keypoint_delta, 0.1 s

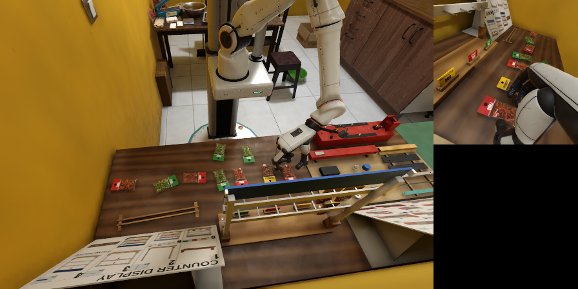R 312 716 419, 6 93 -36, -99 0 -15, 34, tips 21 28 162, 22 105 163, 9 62 106, -14 57 94, -30 56 85. Base. Camera 743, 1 79 61, 100 -1 0

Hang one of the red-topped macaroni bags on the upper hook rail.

R500515500496499499505499500t501500500i500500500m500500500r500500499l500500500 B500500500
